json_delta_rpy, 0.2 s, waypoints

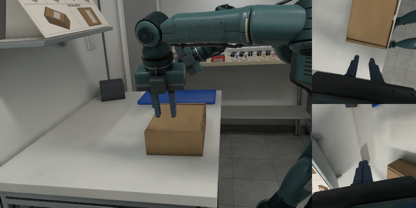R 547 -142 170, 89 -3 -46, -46 2 -89, 0. L 551 201 145, -6 -26 -96, -98 20 1, 28. Base. Camera 547 878 387, 4 -95 -31, -100 -1 -8

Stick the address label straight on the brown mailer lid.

{"right": {"position": {"x": -35.7, "y": 74.7, "z": -8.2}, "rotation": {"roll": 0.2, "pitch": 0.1, "yaw": -3.4}}, "left": {"position": {"x": -0.5, "y": 0.2, "z": 0.6}, "rotation": {"roll": 0.5, "pitch": -0.1, "yaw": 0.2}}, "base": {"forward": 0.0, "left": 0.4, "turn_left": 0.0}}
